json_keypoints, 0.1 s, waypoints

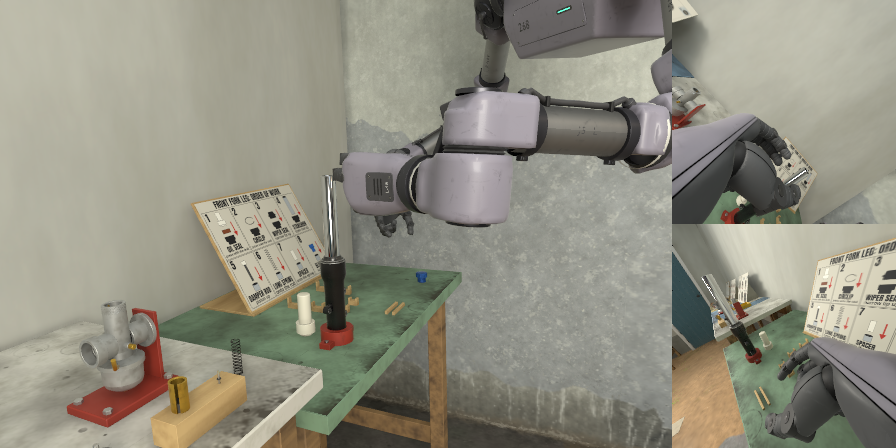R 274 -326 158, -6 77 -63, 100 0 -10, 28, tips 15 17 124, 23 76 126, 5 44 75, -11 40 66, -27 38 60. L 484 203 373, -34 -94 1, -94 34 -1, 34, tips 15 -22 124, 23 -71 125, 5 -71 125, -11 -40 66, -27 -37 59. Base. Camera 680 867 415, -19 -96 -18, -98 21 -6
{"right": {"points": [281.5, -418.6, 233.6, 249.8, -326.1, 160.0, 297.9, -326.0, 155.3], "thumb": [14.9, 16.5, 124.3], "index": [23.1, 76.3, 125.6], "middle": [5.0, 43.5, 74.8], "ring": [-11.3, 40.2, 66.4], "little": [-27.0, 37.6, 59.9]}, "left": {"points": [525.1, 315.9, 372.4, 458.9, 212.2, 373.1, 509.9, 193.9, 373.7], "thumb": [14.9, -22.0, 124.2], "index": [22.6, -71.0, 125.1], "middle": [5.0, -71.5, 125.4], "ring": [-11.3, -39.9, 65.8], "little": [-27.0, -37.4, 59.3]}, "base": [0.0, 0.0, 0.000]}

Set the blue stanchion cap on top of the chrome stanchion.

{"right": {"points": [216.3, -472.8, 174.1, 189.5, -378.9, 100.2, 237.5, -382.4, 94.2], "thumb": [15.2, 16.1, 124.3], "index": [23.5, 76.1, 125.6], "middle": [5.0, 42.8, 74.3], "ring": [-11.3, 40.2, 66.8], "little": [-27.1, 37.6, 59.9]}, "left": {"points": [524.7, 315.9, 372.3, 458.3, 212.3, 373.7, 509.6, 193.8, 374.4], "thumb": [14.8, -22.2, 125.0], "index": [22.7, -70.9, 125.1], "middle": [5.0, -71.4, 124.7], "ring": [-11.5, -40.4, 65.6], "little": [-27.4, -38.0, 59.5]}}
